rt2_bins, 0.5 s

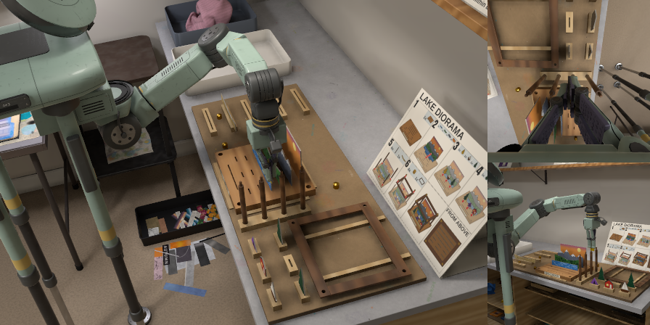R 522 -377 221, 0 -1 -100, -99 14 0, 2. Base. Camera 117 -1370 1126, 25 73 -63, 92 -39 -9

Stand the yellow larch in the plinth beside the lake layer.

0 141 213 112 128 128 128 255 128 128 128
